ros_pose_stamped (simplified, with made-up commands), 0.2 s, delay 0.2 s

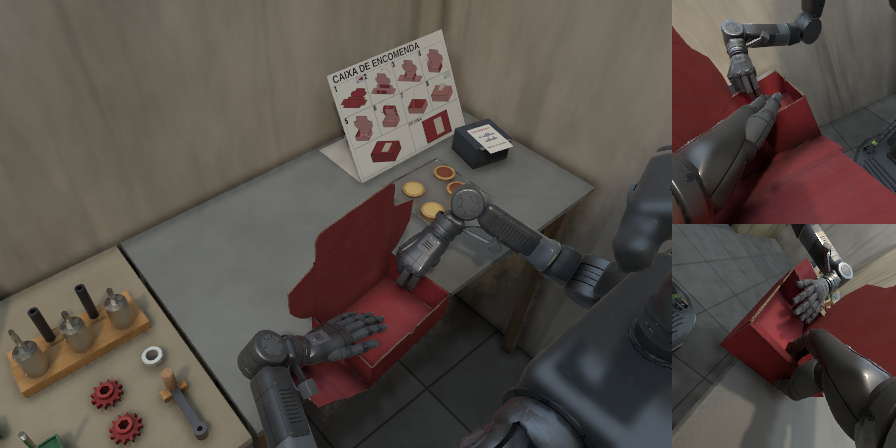R 448 -111 880, 23 10 -97, -14 99 7, 8, tips 10 30 125, 23 52 123, 5 52 121, -10 44 55, -22 42 51. L 388 110 848, -19 -35 -92, -4 94 -35, 28, tips 51 -105 74, 27 -143 96, 4 -153 102, -17 -145 97, -40 -123 85. Base. Camera -52 499 1838, 55 -44 -71, -62 -78 0
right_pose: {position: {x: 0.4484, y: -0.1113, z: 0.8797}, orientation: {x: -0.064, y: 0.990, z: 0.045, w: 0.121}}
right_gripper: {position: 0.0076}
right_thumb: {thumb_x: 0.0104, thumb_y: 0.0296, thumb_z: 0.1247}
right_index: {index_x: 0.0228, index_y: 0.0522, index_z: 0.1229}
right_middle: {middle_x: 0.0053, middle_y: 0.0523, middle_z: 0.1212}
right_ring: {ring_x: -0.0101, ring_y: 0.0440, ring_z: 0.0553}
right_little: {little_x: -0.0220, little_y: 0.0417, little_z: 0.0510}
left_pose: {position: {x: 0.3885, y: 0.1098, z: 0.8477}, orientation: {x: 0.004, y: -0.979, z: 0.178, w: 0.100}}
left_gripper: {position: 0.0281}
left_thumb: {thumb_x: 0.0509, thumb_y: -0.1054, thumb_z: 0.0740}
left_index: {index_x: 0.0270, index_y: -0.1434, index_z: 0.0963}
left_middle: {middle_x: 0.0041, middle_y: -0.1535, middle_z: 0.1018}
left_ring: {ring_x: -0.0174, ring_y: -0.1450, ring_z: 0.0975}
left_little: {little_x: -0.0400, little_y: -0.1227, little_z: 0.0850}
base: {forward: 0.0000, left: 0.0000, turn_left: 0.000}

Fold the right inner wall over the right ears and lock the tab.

right_pose: {position: {x: 0.4507, y: -0.1140, z: 0.8795}, orientation: {x: -0.126, y: 0.981, z: 0.004, w: 0.147}}
right_gripper: {position: 0.0154}
right_thumb: {thumb_x: 0.0110, thumb_y: 0.0255, thumb_z: 0.1247}
right_index: {index_x: 0.0228, index_y: 0.0570, index_z: 0.1230}
right_middle: {middle_x: 0.0053, middle_y: 0.0574, middle_z: 0.1213}
right_ring: {ring_x: -0.0102, ring_y: 0.0433, ring_z: 0.0559}
right_little: {little_x: -0.0215, little_y: 0.0417, little_z: 0.0514}
left_pose: {position: {x: 0.3872, y: 0.1095, z: 0.8408}, orientation: {x: 0.008, y: -0.978, z: 0.176, w: 0.110}}
left_gripper: {position: 0.0283}
left_thumb: {thumb_x: 0.0495, thumb_y: -0.1055, thumb_z: 0.0750}
left_index: {index_x: 0.0270, index_y: -0.1438, index_z: 0.0959}
left_middle: {middle_x: 0.0039, middle_y: -0.1536, middle_z: 0.1019}
left_ring: {ring_x: -0.0175, ring_y: -0.1450, ring_z: 0.0976}
left_little: {little_x: -0.0402, little_y: -0.1227, little_z: 0.0850}
